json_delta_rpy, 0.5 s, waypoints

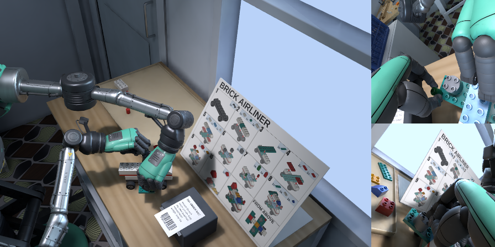R 539 86 923, 58 3 -82, 80 20 57, 0, tips 21 44 80, 17 48 124, 6 44 75, -10 40 66, -22 39 60. L 560 -36 912, -1 0 -100, 71 70 -1, 3, tips 16 -34 123, 16 -59 125, 6 -45 63, -10 -43 56, -22 -42 51. Base. Camera 622 -628 1717, 4 72 -69, 100 -6 0

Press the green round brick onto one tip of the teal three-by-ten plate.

{"right": {"position": {"x": 0.3, "y": 0.5, "z": -0.4}, "thumb": {"thumb_x": -0.2, "thumb_y": 0.6, "thumb_z": -0.4}, "index": {"index_x": -0.3, "index_y": -0.3, "index_z": 0.3}, "middle": {"middle_x": 0.0, "middle_y": 0.0, "middle_z": -0.1}, "ring": {"ring_x": 0.0, "ring_y": 0.0, "ring_z": -0.1}, "little": {"little_x": 0.0, "little_y": 0.0, "little_z": -0.1}}, "left": {"position": {"x": -0.3, "y": 0.3, "z": -3.6}, "rotation": {"roll": -0.2, "pitch": -0.2, "yaw": 0.0}, "grip": 0.00, "thumb": {"thumb_x": 0.6, "thumb_y": -11.8, "thumb_z": -3.2}, "index": {"index_x": 1.2, "index_y": 10.5, "index_z": -3.2}, "middle": {"middle_x": -0.1, "middle_y": 0.6, "middle_z": -0.1}, "ring": {"ring_x": -0.1, "ring_y": -0.2, "ring_z": -0.1}, "little": {"little_x": 0.4, "little_y": 0.0, "little_z": -0.1}}}
